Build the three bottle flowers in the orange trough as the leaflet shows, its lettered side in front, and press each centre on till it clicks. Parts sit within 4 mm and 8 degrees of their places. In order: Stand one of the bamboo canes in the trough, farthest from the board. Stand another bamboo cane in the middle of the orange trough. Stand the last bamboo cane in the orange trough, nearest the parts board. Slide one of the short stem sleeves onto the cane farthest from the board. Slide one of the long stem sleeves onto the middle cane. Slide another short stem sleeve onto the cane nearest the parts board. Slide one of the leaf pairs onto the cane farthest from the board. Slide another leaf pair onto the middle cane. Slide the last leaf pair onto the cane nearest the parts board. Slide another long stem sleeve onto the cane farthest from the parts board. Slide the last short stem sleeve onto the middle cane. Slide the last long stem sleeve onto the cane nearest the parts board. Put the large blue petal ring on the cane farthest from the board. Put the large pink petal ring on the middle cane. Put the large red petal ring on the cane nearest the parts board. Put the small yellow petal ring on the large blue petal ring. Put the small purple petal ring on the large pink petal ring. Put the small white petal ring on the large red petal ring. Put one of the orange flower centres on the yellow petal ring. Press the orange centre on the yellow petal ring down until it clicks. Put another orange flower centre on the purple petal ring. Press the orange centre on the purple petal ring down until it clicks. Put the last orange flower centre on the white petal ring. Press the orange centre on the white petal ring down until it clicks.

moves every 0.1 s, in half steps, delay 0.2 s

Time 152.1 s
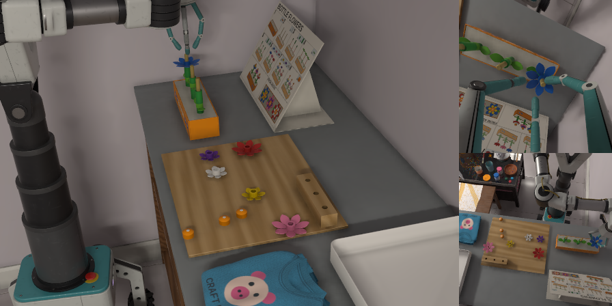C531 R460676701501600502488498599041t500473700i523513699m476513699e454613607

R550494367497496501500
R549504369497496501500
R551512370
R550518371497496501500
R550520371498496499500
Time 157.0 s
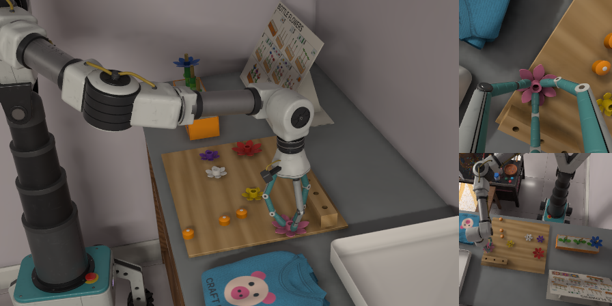C531 R526723535500600500472500596019t500484699i514508699m486508699e438628514

R497496501t500508497i489493496m511494496e505494504
R497482503t500507498
R495462509
R484438530500498500500i489494496m509495497
R474418556
R463412584500496500500
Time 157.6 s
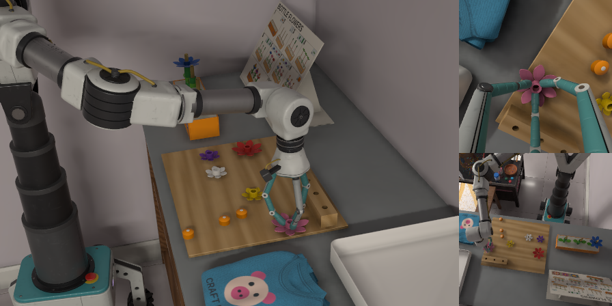C531 R526720536500600500472500596016t500486699i513507699m487507699e437625513

R454416602500494500500
R449424613499494502500
R446432621499492502500e512480509
R444438626t500507498i489493496m510496497e516482515
R444444628502492501500e522482521
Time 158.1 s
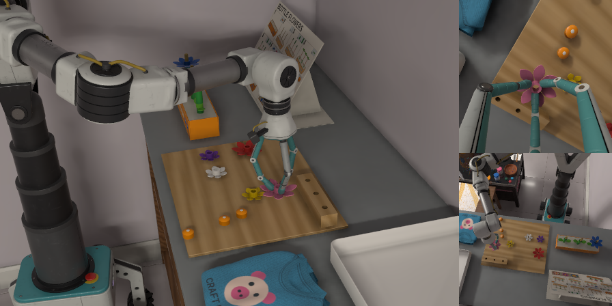C531 R518704554501600500468501595016t500486699i513508699m487507699e437620511

R442448628502492501500
R442452628501492503500
R441454629499492502500
R442456632499494502500
R442460632500494500500
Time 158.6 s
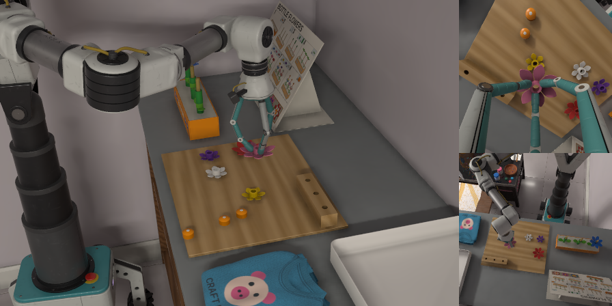C531 R507693581501600500463500593016t500486699i513508699m487507699e442618517

R442462632502494501500e538492562
R442464632502492501500e538490567
R442464632500492500500
R440468633500492500500
R440468633500492500500
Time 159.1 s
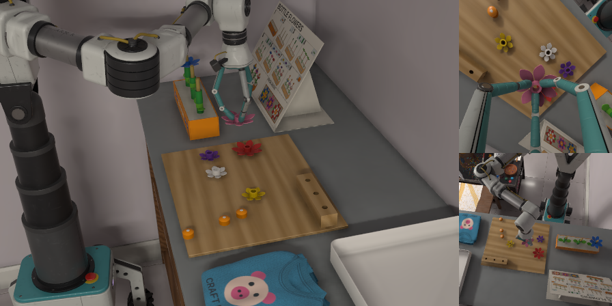C531 R494685611500600500458500591016t500486699i513508699m487507699e451616530

R440470633502492501500
R440472633502492501500
R439476635502492501500e527490603
R439478635
R441480636500494500500
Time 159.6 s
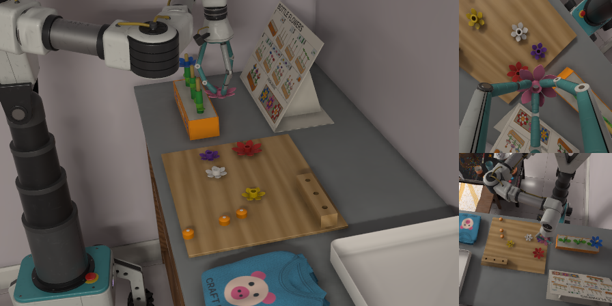C531 R484679636500600500454500589016t500486699i513508699m487507699e458615551

R441482636500492500500
R441486636500492500500i488494496m510497497
R440490633500492500500
R442498628502494501500
R447504615503494499500
